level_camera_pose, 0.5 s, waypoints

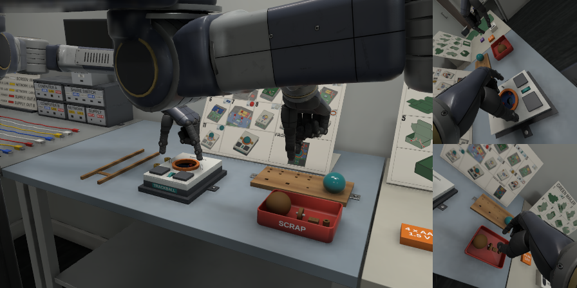R 153 228 645, 0 100 0, 48 0 88, 12, tips 15 28 124, 15 66 126, 6 44 74, -10 40 66, -21 39 59. L -86 294 812, 0 100 -5, -88 2 47, 65, tips 15 8 124, 15 -100 125, 6 -44 74, -10 -40 67, -21 -39 60. Base. Camera 382, 0 32 95, 100 0 0
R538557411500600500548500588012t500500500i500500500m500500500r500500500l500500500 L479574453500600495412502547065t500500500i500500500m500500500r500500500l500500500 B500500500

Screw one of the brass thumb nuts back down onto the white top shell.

L472575462501600496403502524028t500476483i501528483r500500499
